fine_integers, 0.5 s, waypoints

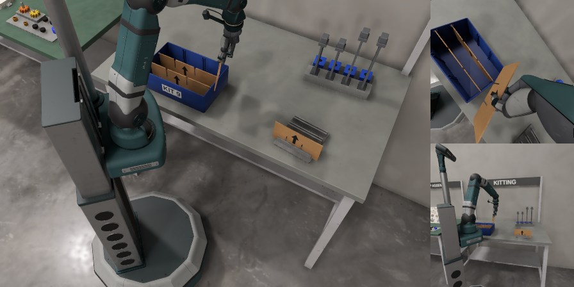R 414 201 224, -35 -49 -80, 46 65 -60, 0, tips 37 55 115, 21 44 119, 5 40 64. Base. Camera 98 -779 1142, 17 57 -81, 96 -27 1
41446,20085,22426,-8444,-26808,8977,0,3691,5474,11464,2081,4370,11912,514,4025,6406,0,0,0

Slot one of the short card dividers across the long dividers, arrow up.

33560,28299,20226,-12479,-24288,8154,25,2540,5347,11687,2001,4539,11970,514,3976,6448,128,1,1
